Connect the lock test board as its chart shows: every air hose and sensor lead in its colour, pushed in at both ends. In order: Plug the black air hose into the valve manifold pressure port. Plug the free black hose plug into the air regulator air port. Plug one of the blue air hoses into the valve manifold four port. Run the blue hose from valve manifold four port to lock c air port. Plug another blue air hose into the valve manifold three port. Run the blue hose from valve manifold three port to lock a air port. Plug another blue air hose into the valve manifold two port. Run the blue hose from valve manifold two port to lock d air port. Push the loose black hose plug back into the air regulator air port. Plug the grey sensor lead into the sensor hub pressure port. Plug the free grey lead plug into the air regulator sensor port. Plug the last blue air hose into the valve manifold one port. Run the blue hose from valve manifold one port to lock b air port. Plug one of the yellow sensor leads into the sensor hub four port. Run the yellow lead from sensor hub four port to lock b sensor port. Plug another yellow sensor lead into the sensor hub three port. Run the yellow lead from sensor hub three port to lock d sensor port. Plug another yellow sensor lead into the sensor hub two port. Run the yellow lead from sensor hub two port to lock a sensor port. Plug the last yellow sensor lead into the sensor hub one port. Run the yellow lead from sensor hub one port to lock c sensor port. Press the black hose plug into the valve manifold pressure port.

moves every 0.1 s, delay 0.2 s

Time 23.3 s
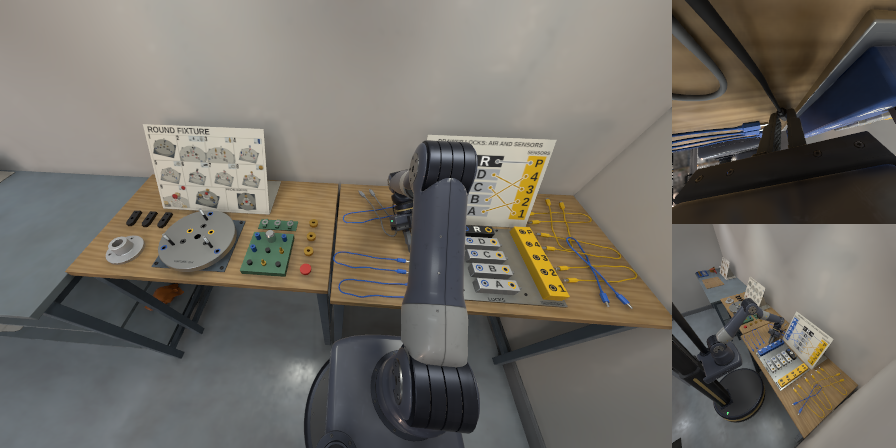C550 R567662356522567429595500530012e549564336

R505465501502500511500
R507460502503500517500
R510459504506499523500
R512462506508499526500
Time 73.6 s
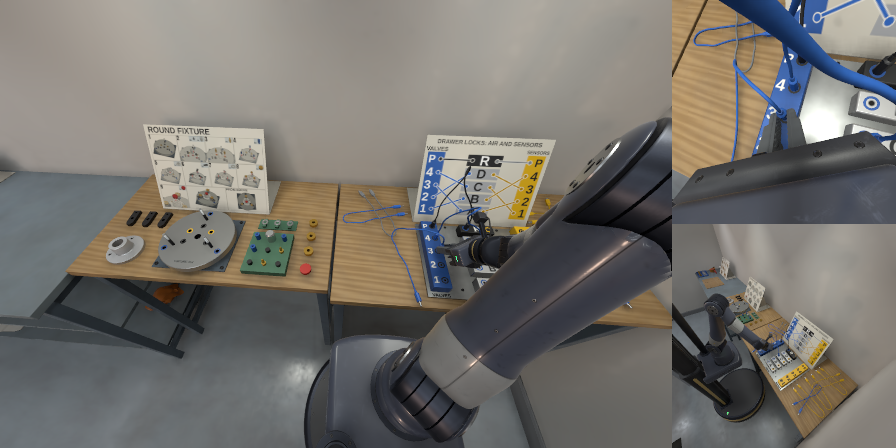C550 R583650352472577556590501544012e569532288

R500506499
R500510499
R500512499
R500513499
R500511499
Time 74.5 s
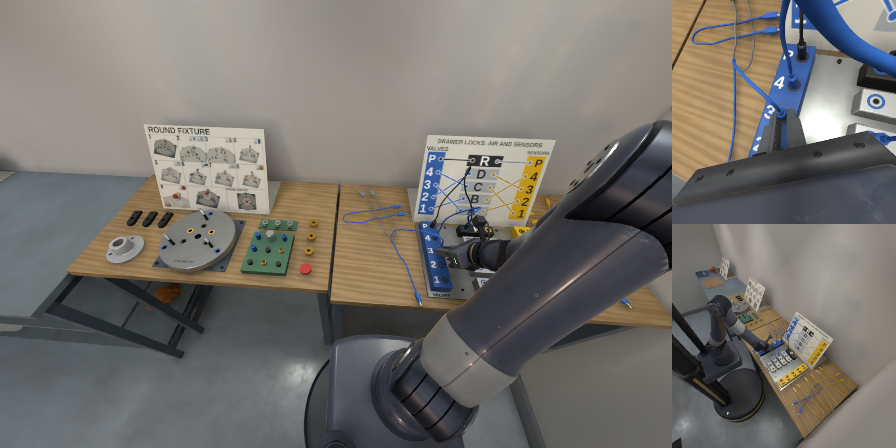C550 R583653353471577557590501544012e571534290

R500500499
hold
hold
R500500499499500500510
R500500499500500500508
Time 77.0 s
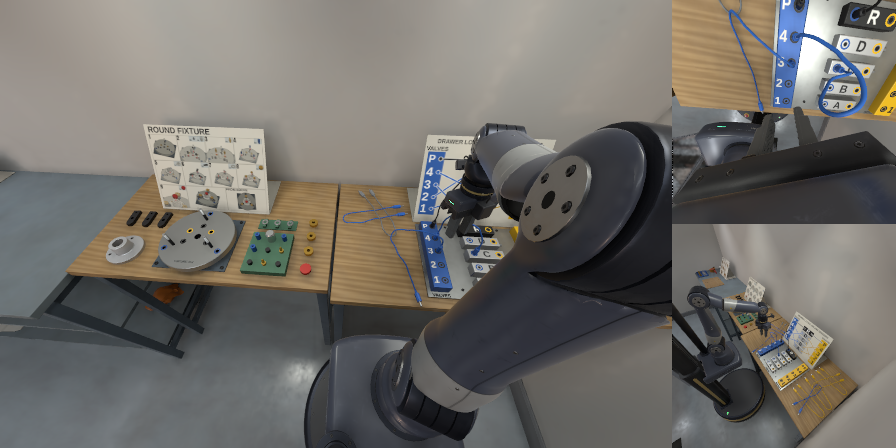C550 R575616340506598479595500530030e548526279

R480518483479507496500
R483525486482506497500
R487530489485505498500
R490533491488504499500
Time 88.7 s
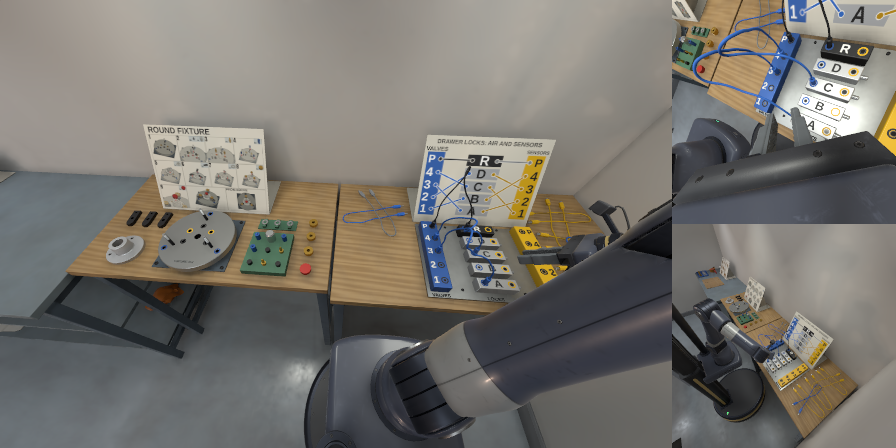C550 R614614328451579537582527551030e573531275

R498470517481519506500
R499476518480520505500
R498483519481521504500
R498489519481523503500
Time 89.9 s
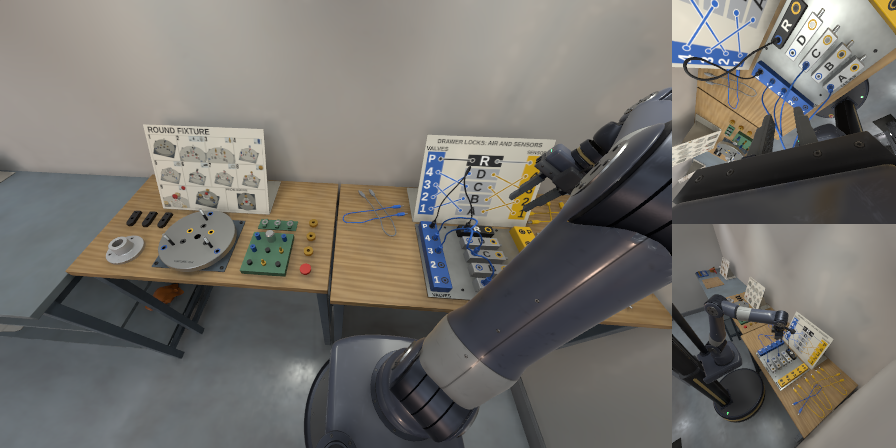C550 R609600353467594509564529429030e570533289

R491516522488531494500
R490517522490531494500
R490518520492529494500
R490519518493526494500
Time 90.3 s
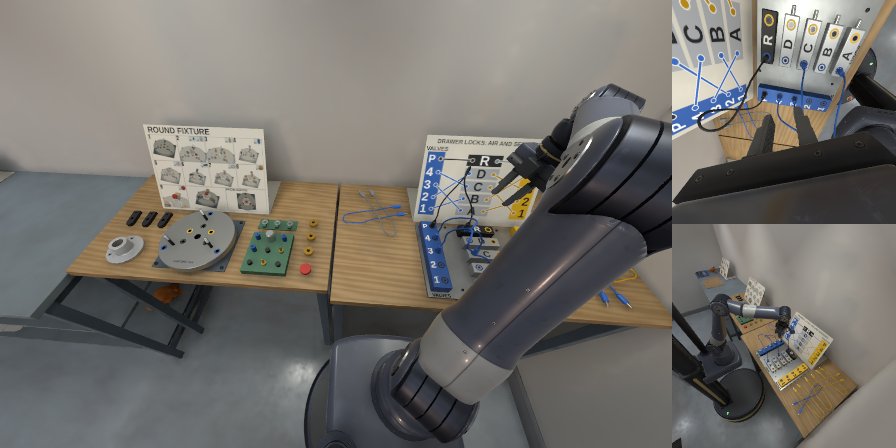C550 R605607363477597503526509404030e568535294

R492516513495520495500
R495512508498513497500
R498507503499507499500
hold
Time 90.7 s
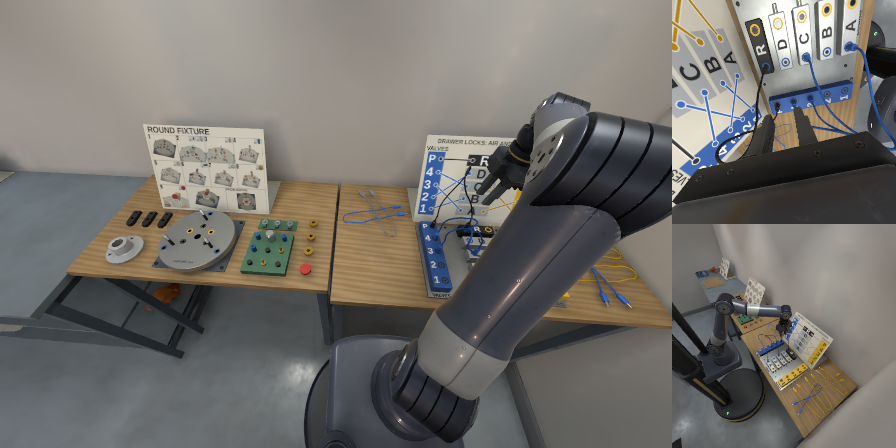C550 R602614369485599501496501400030e567536299

R500500500
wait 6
R500499498
hold
hold
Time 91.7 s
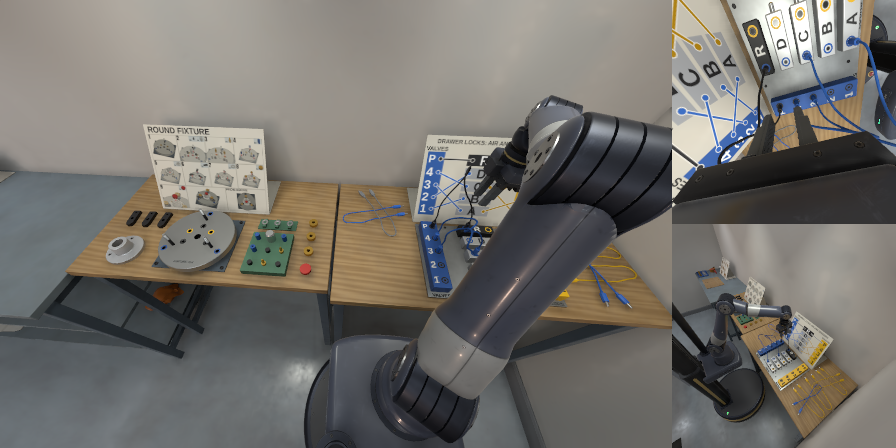C550 R602615370485599501494500400030e567536299

hold
B500498500
B500491500
B499482500
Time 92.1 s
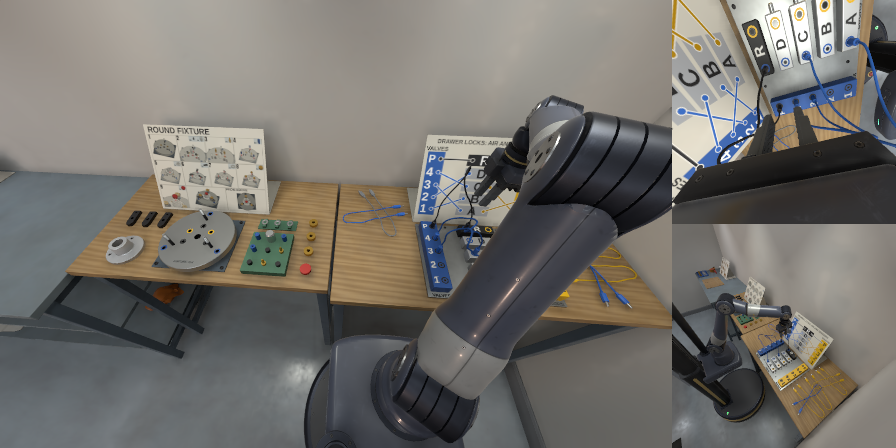C550 R602614369485599501494500400030e567536299

B499472500
B499463499
B499455499
B498449499
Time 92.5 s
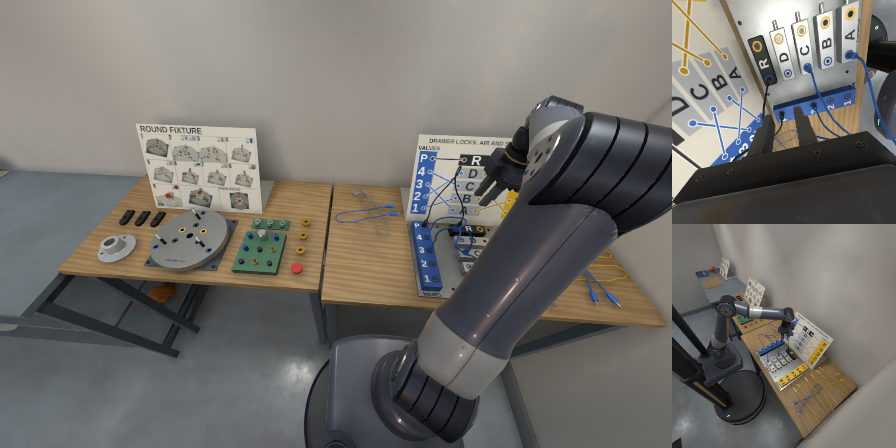C550 R602614369485599501494500400030e567536299

B498443499
B498437499
B498435499
B498433498
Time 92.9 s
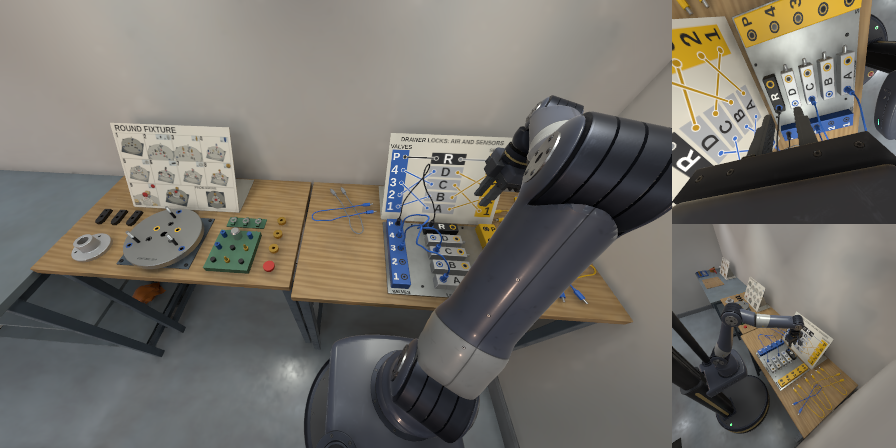C550 R602615369485599501494500400030e567536299

B498432498
B498432499
B498433499
B498437499
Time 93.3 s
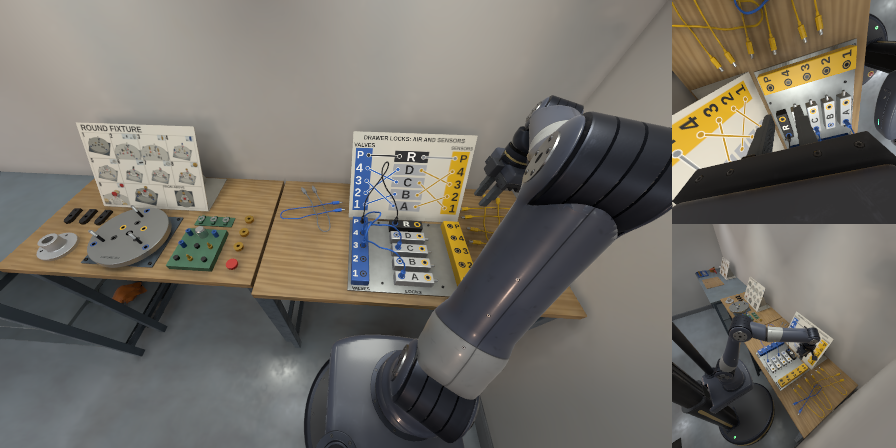C550 R602615369485599501494500400030e567536299

B498441499
B498448499
B498456499
B499463499
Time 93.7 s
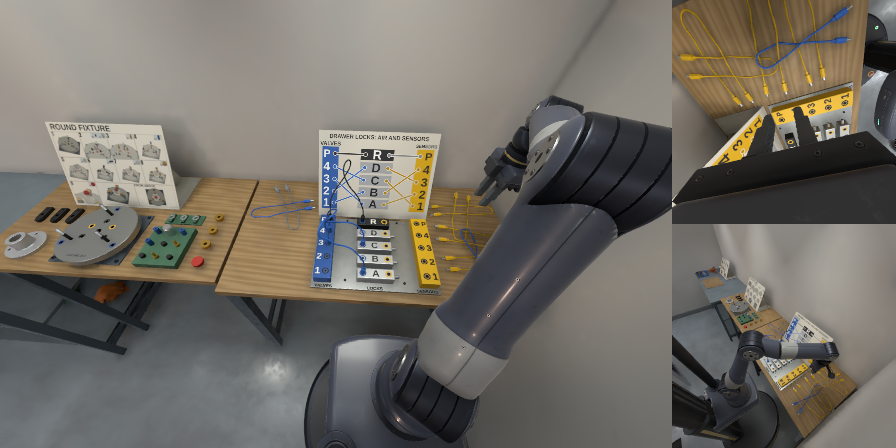C550 R602615369485599501494500400030e564536299

B499471499
B499480500
B500490500
hold
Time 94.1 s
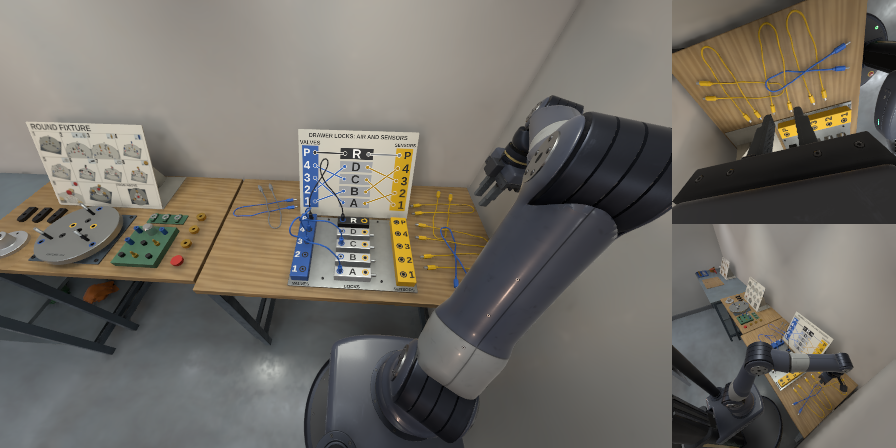C550 R601615369485599501494500400030e566536299

hold
hold
hold
R500503498500495502500
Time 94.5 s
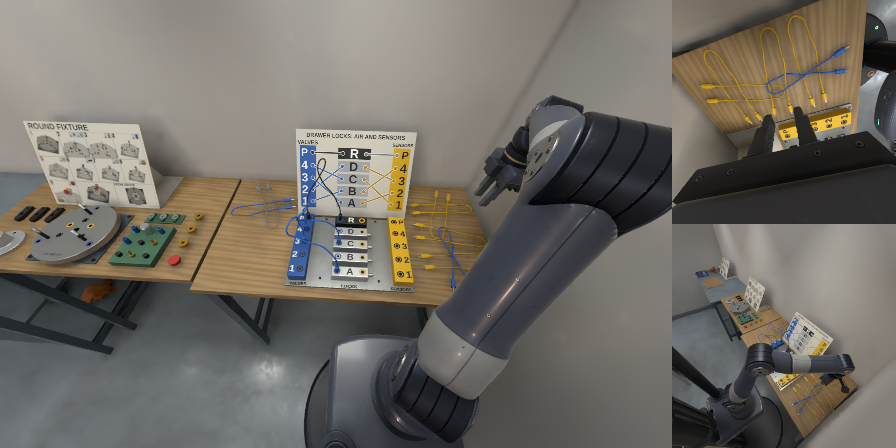C550 R602615369485599501494500400030e567536299

R499506495500490504500
R499512491499482508500
R499517487498474511500
R500521483497469513500
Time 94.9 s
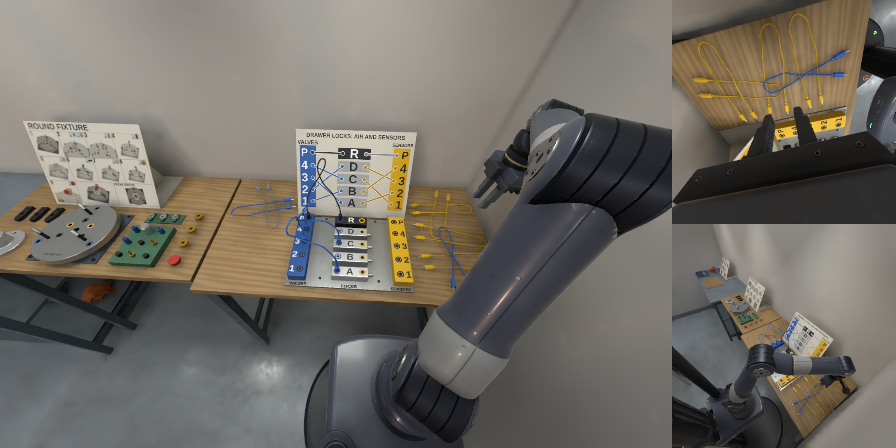C550 R602619367477597496515499401030e569538301

R499522479495466513500
R498522477493466512500
R498522476492465512500
R498519475490465511500
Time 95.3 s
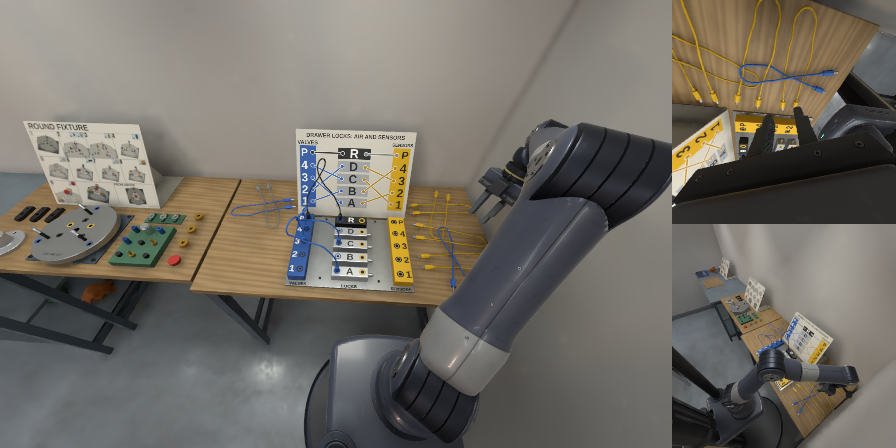C550 R601628358466590473562500421030e575544307

R498516474489466509500
R498513474488466507500
R498510476487466506500
R498512478486466504500
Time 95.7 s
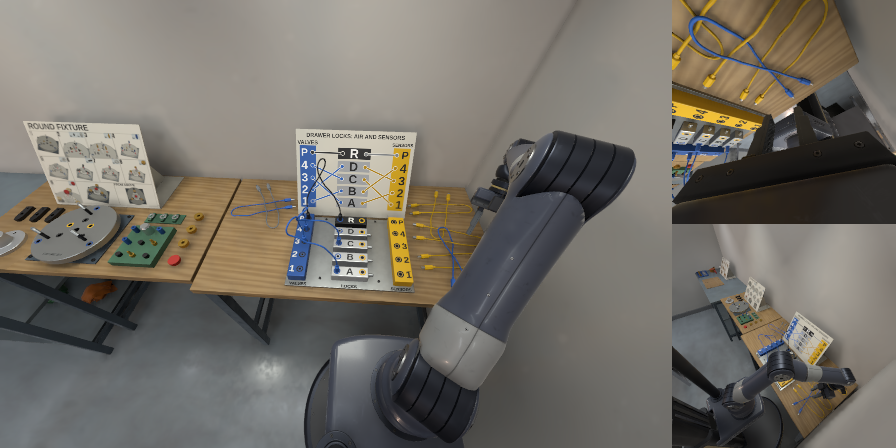C550 R601635348475581447590500457030e576549314

R499517481487467502500
R499523485488471501500
R499526488490476500500
R500522492493483499500
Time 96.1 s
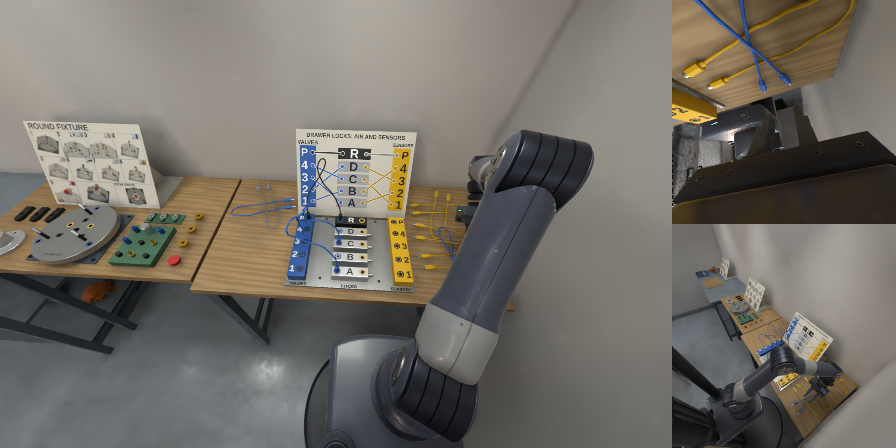C550 R600643340503567426600500504030e571553321

R500515495496489499500
R500508498498495500500
hold
R500500499500500500500
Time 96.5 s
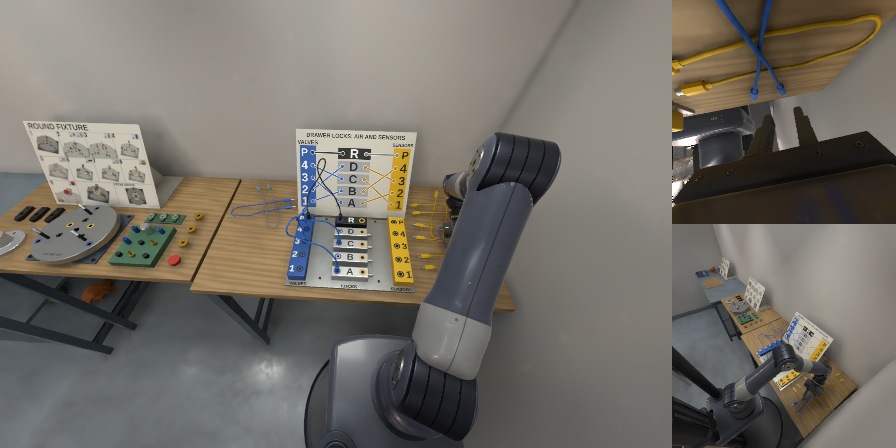C550 R600650338517561423598500522030e568556325

hold
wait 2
R501502496500500500496
R502506491
R503512485500499500500
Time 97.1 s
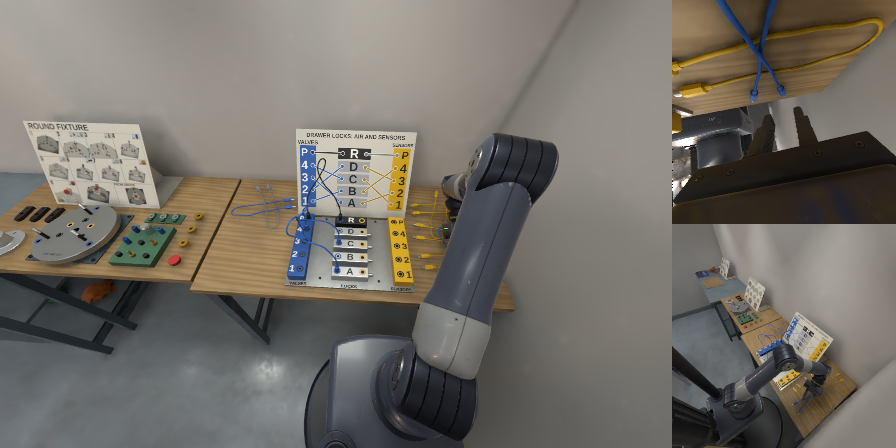C550 R600650338517561423598500522029e568556325

R504516481
R504516482
R503515487
R502513492
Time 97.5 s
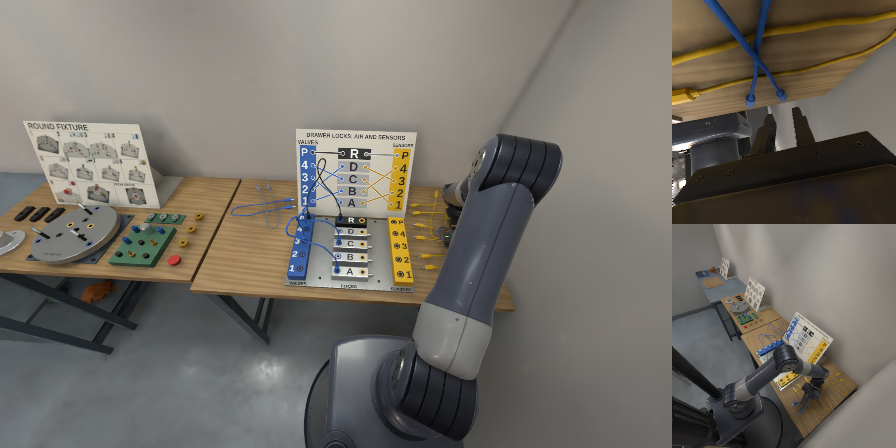C550 R602656331518561423597500523026e571556325

R501511494
R501509496
R500506498
R500502499
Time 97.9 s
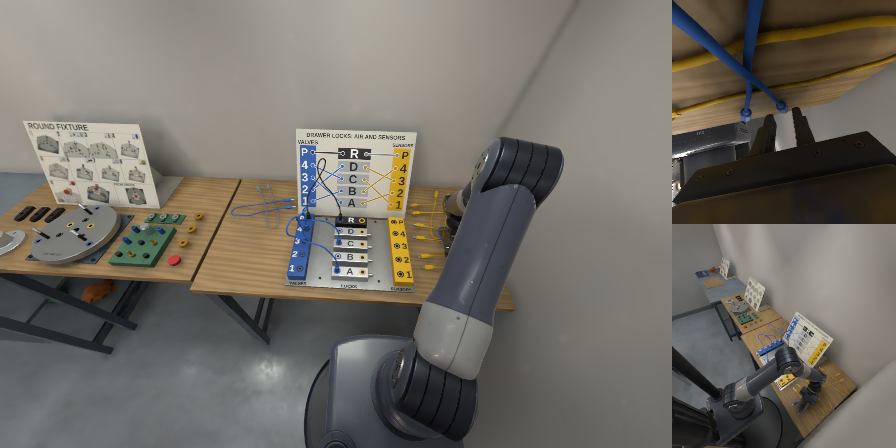C550 R603662328518561423597500523026e572558326

hold
R500500499501500500474
hold
R500499499
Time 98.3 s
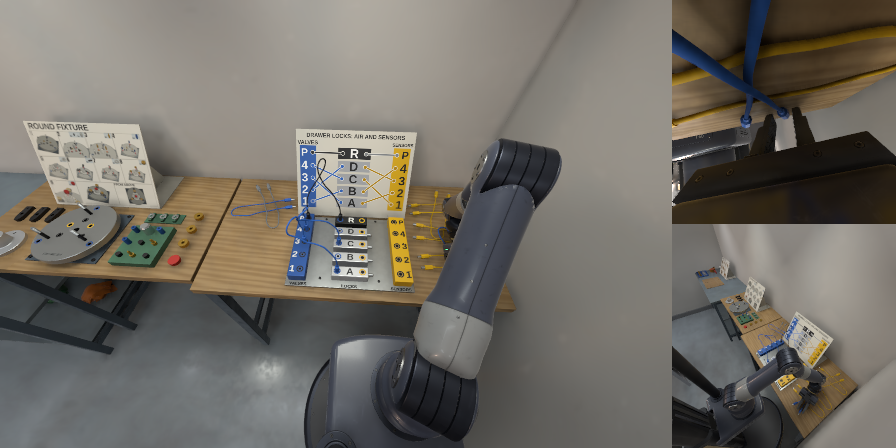C550 R603663328518561423597500523026e572559326

hold
hold
hold
hold
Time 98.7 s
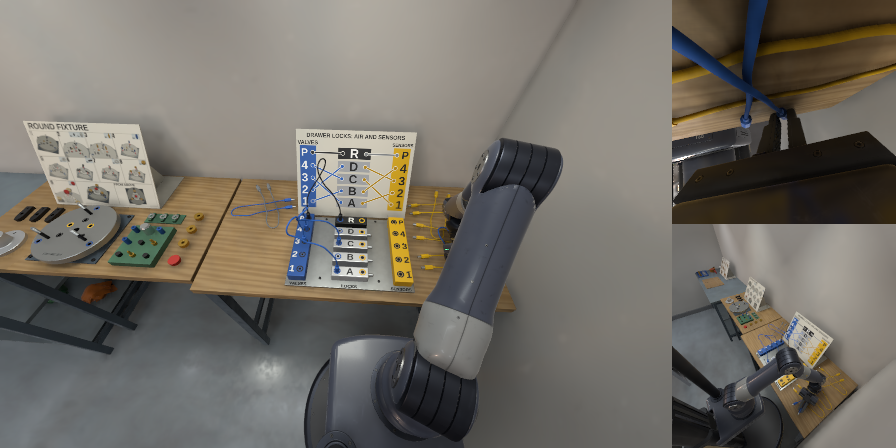C550 R603663328518562423597500523012e572558326

hold
R500496499
R500491500
R500483502501500500500
R500476504503500501500
R501469509506501501500
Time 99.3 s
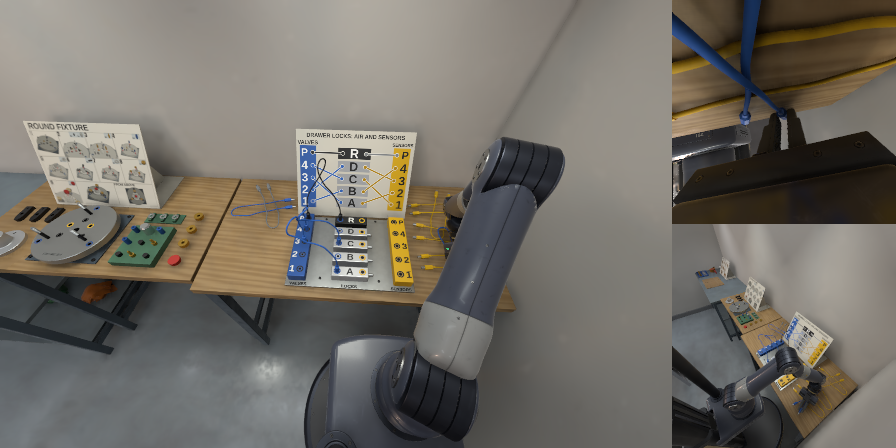C550 R603660328518562424597500523012e571556324

R502465514508502502500
R503462518511502503500
R504459522513502503500
R504458523514502502500
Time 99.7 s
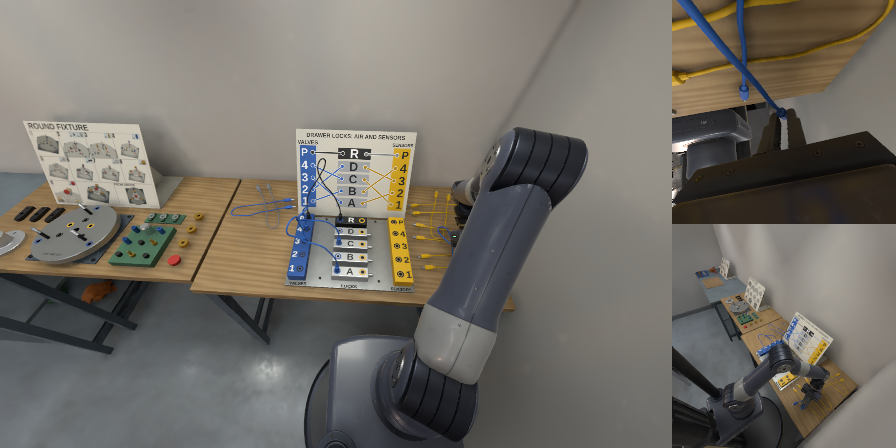C550 R604644334514572432598500521012e568547315

R503458524515503502500
R503459525515503503500
R502461527515502503500
R501462529514502502500
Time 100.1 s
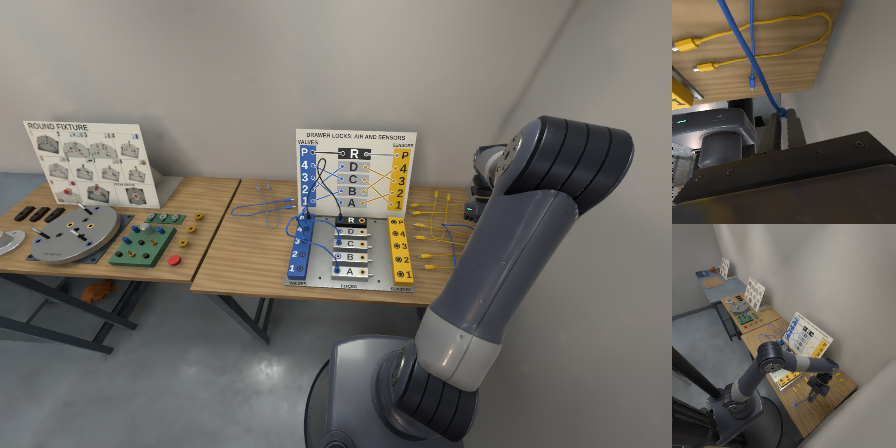C550 R605628344510584447598500518012e566540306

R500463531515503502500
R500464532515503502500
R500464533515502502500
R500465533515502502500
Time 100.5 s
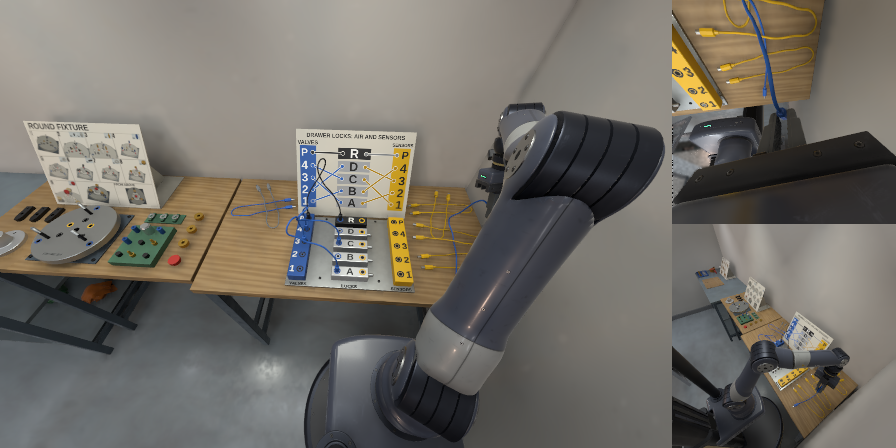C550 R605612357505594466599500514012e565538303

R500465533515503501500
R499465532515503501500
R499465532515502501500
R499464532516502501500
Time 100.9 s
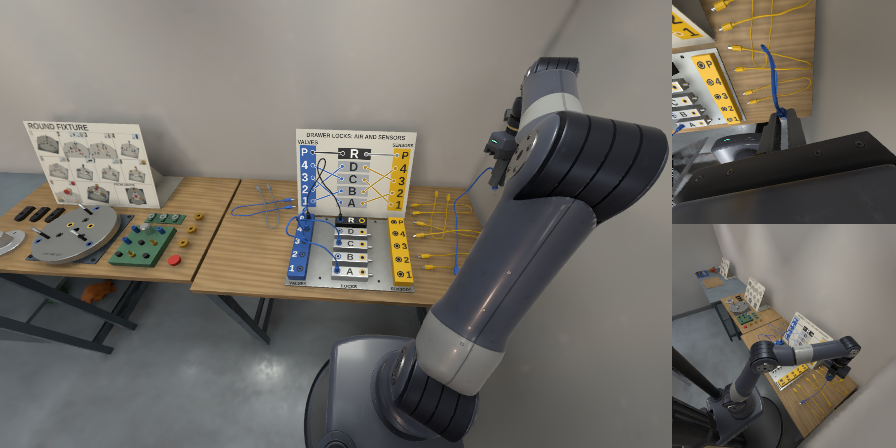C550 R605596372501599488599500511012e565538304

R499464530516503501500
R497462523515503501500
R495459515515502501500
R492456506516502501500
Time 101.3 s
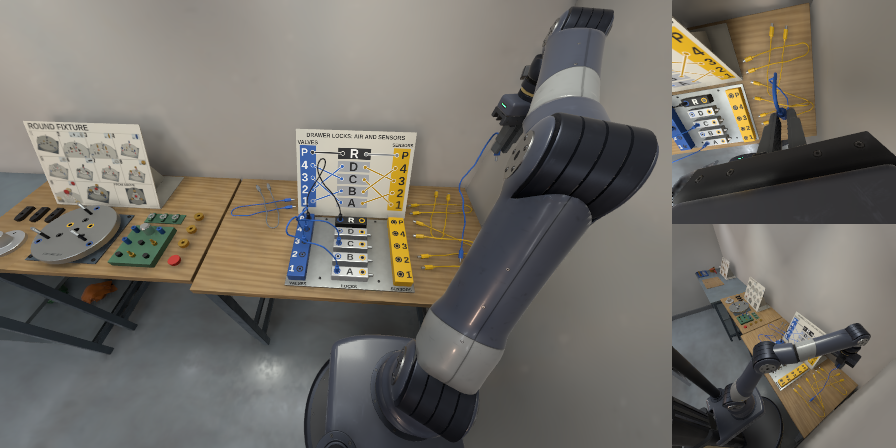C550 R604581385500599510600500507012e566539305

R490455498515502501500
R488453494515502500500
R488453494515502500500
R488452493515503500500
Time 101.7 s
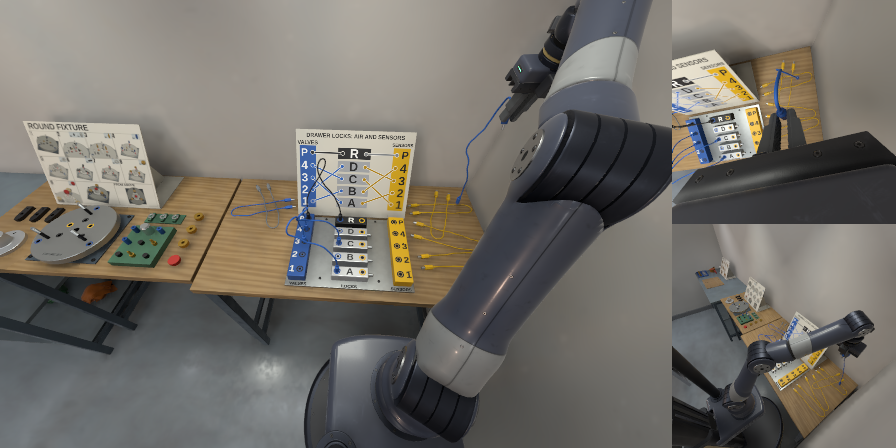C550 R599559387499594535600500503012e562534297

R488453493515503500500
R488453493515502500500
R489453493515502500500
R489453493515502500500
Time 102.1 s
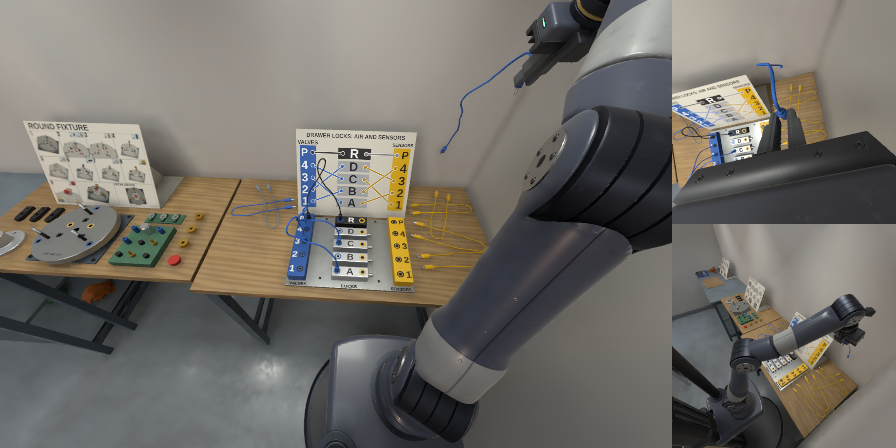C550 R595541385500585553600500500012e558530287

R488453493516502499500
R489457494514502499500
R491463495512502500500
R494473496509501500500
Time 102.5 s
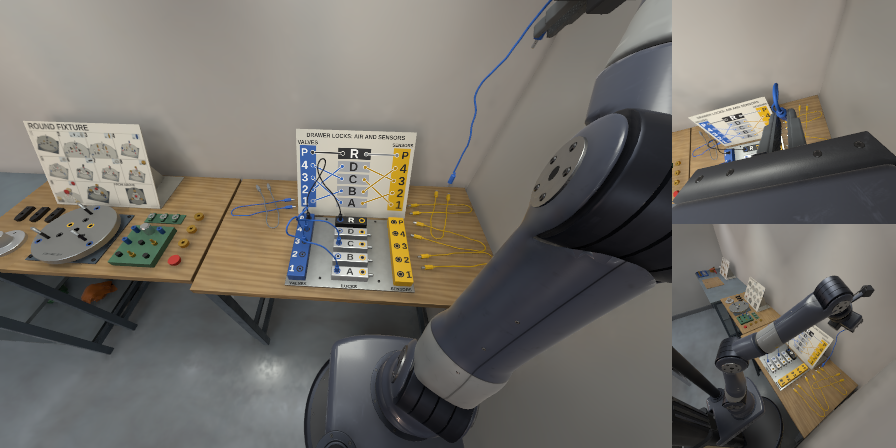C550 R590520382503571571600500496012e554527280

R496482497506501499500
R498492499
hold
hold
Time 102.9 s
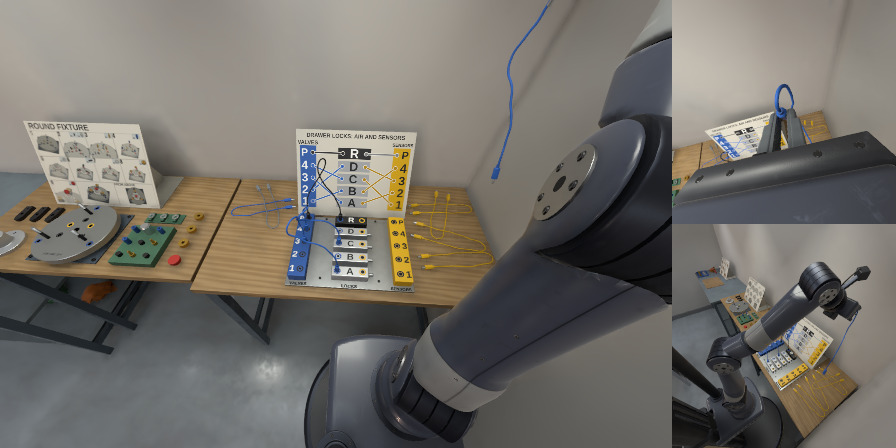C550 R587510381505562578600500494012e552527278

R500499499
hold
hold
hold
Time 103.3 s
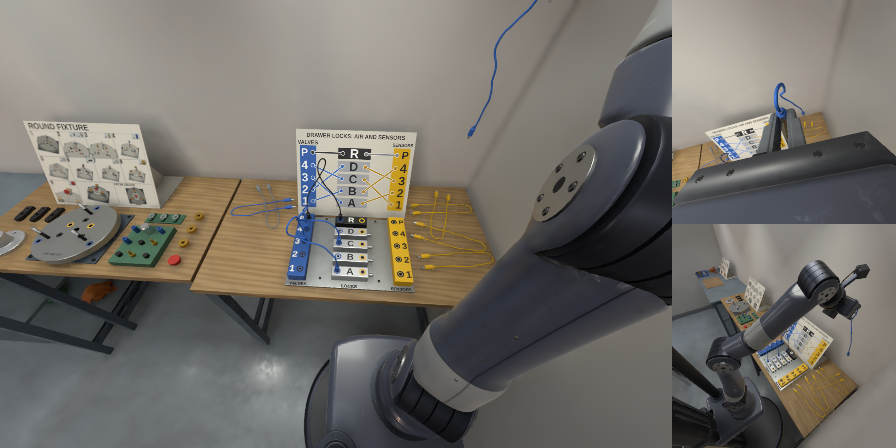C550 R587510381505562578600500494012e552527278

hold
hold
hold
hold
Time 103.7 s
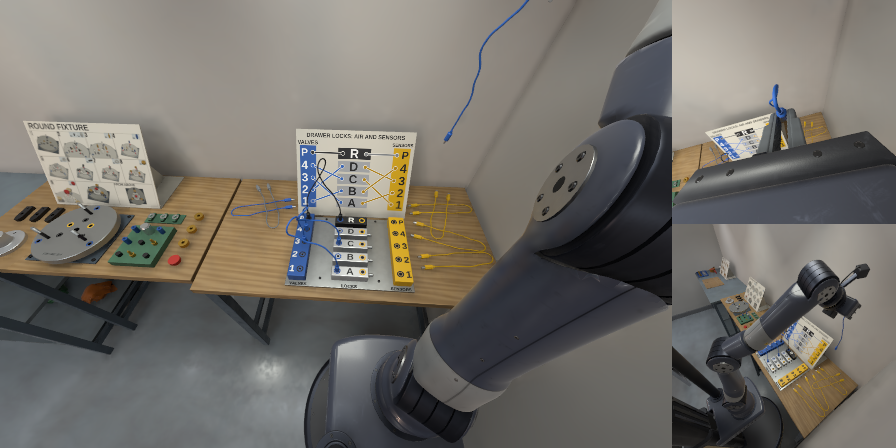C550 R587510381505562578600500494012e552527278

hold
hold
hold
hold
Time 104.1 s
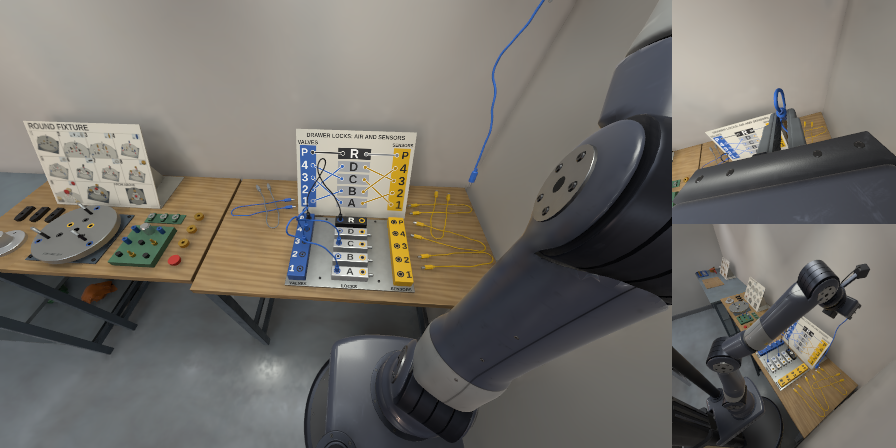C550 R587510381505562578600500494012e552527278

hold
hold
hold
hold
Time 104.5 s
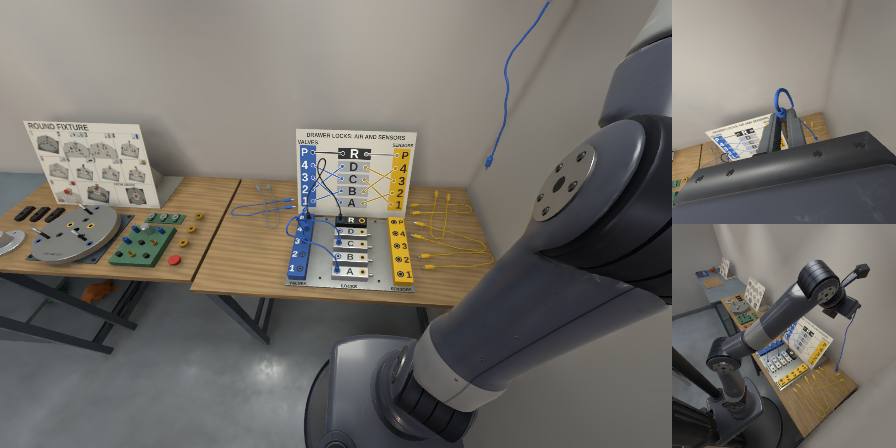C550 R587510381505562578600500494012e552527278

hold
hold
hold
hold
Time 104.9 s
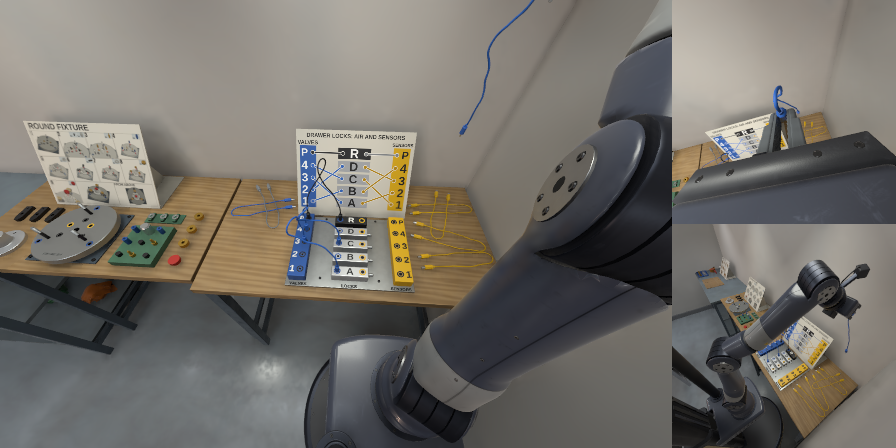C550 R587510381505562578600500494012e552527278

hold
hold
hold
hold
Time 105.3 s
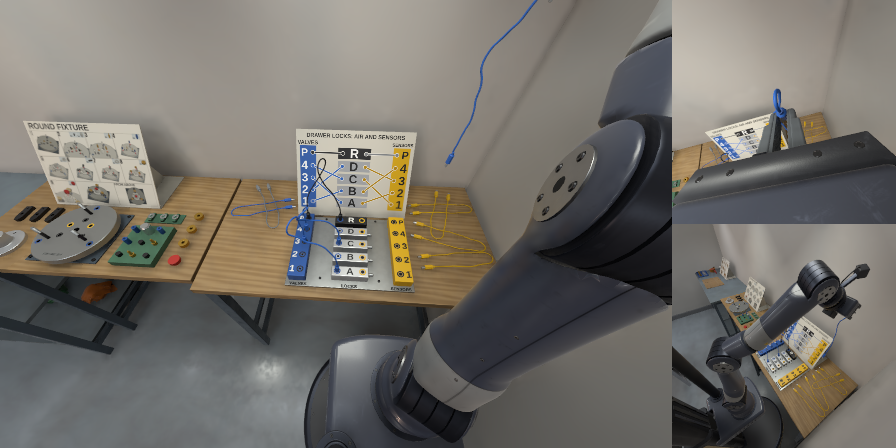C550 R587510381505562578600500494012e552527278

hold
hold
hold
hold
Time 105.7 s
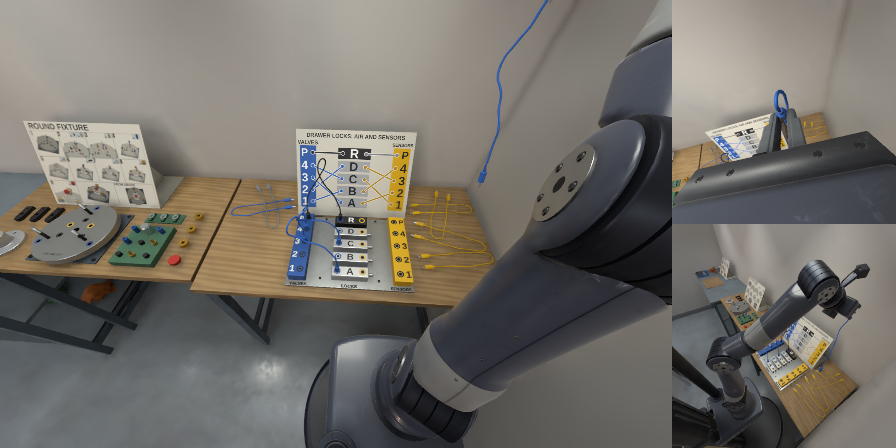C550 R587510381505562578600500494012e552527278

hold
hold
hold
hold
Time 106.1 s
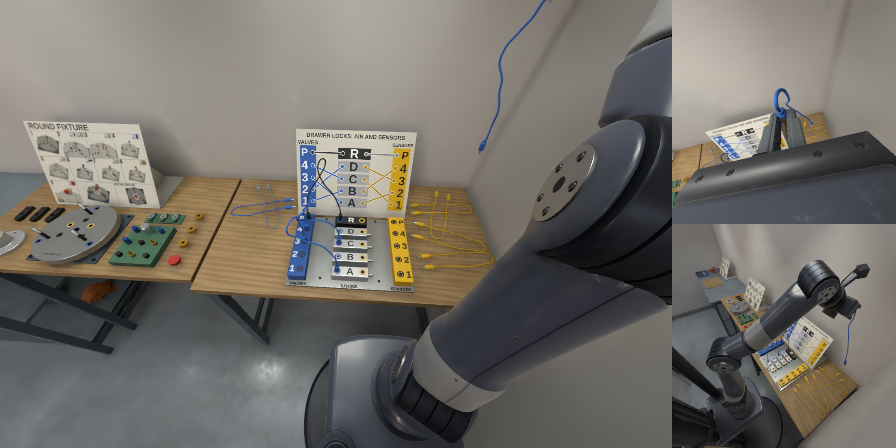C550 R587510381505562578600500494012e552527278

hold
hold
hold
hold
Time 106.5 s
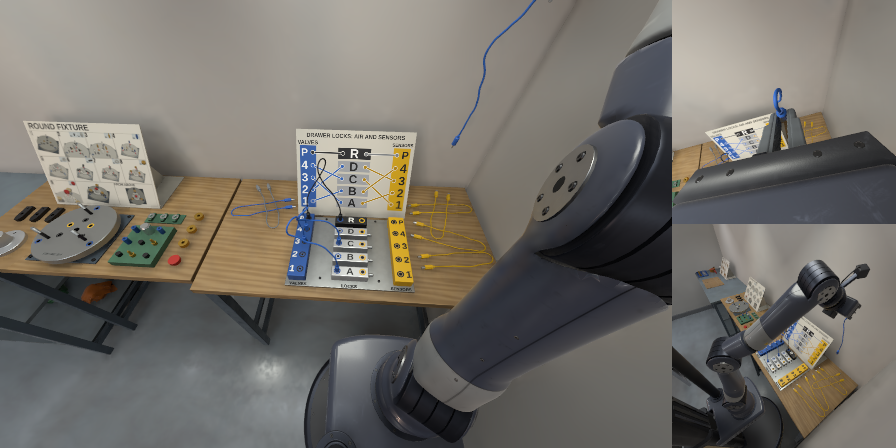C550 R587510381505562578600500494012e552527278

hold
hold
hold
hold
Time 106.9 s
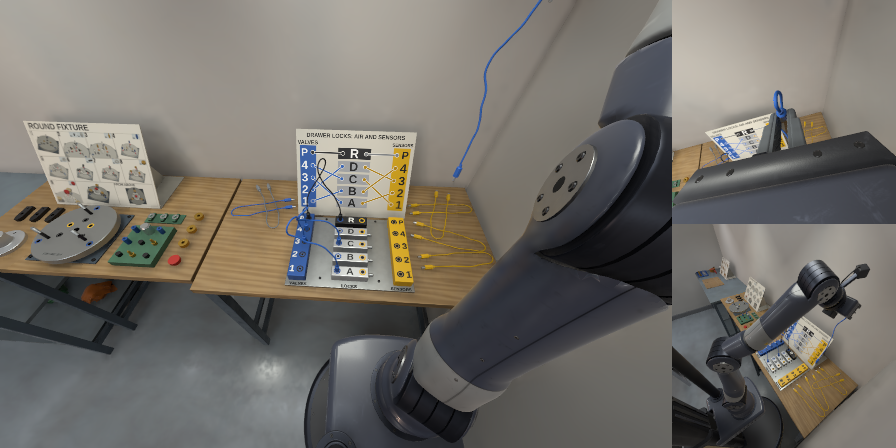C550 R587510381505562578600500494012e552527278

hold
hold
hold
hold
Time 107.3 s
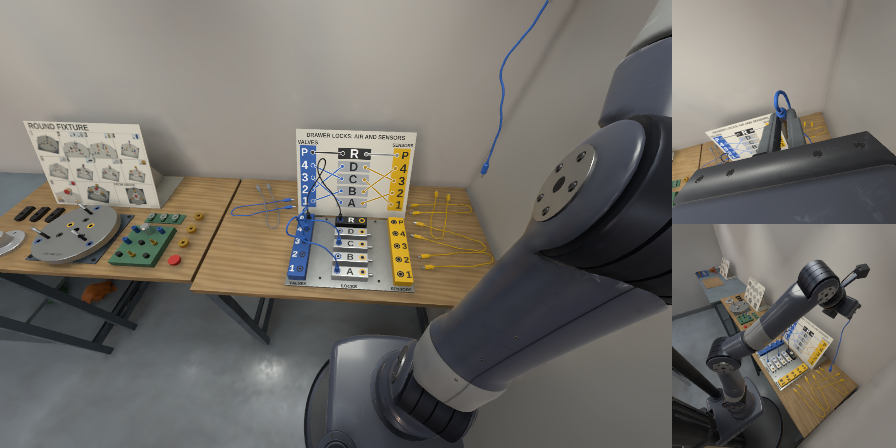C550 R587510381505562578600500494012e552527278

hold
hold
hold
hold
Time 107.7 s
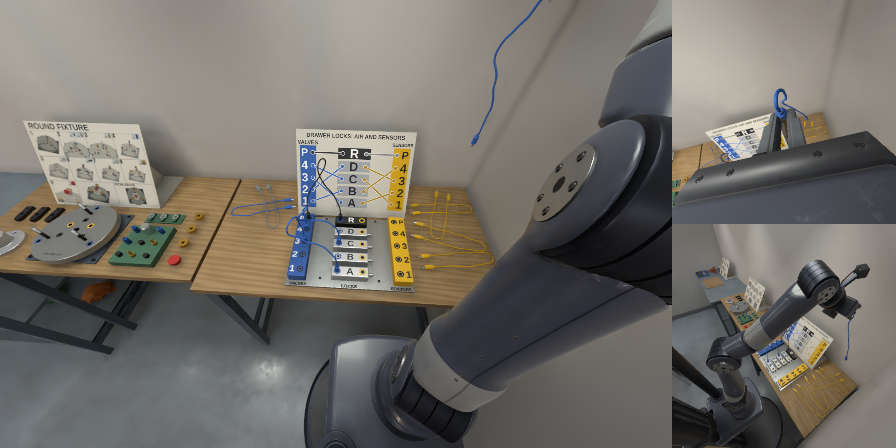C550 R587510381505562578600500494012e552527278

hold
hold
hold
hold
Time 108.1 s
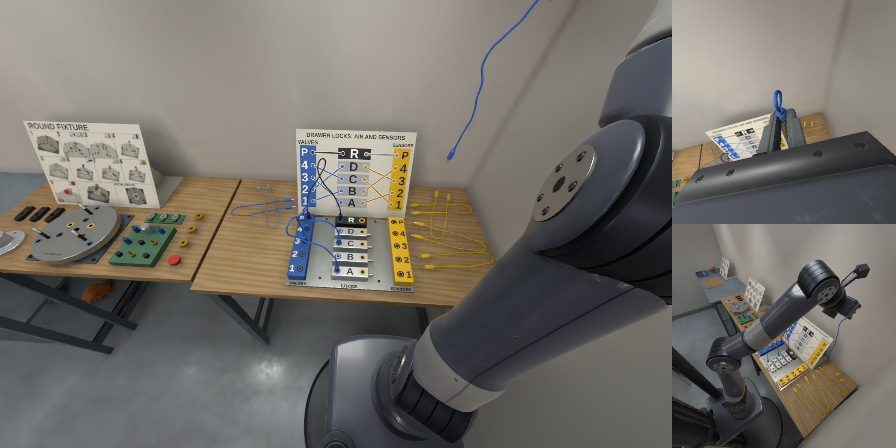C550 R587510381505562578600500494012e552527278

hold
hold
hold
hold
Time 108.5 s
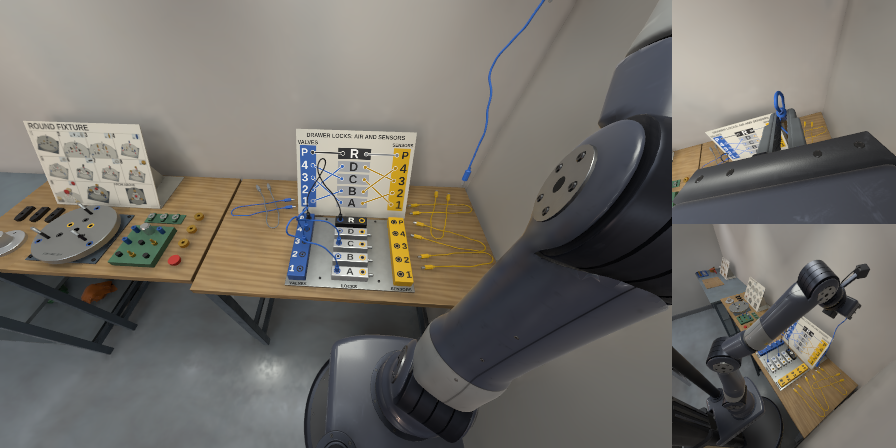C550 R587510381505562578600500494012e552527278

hold
hold
hold
hold
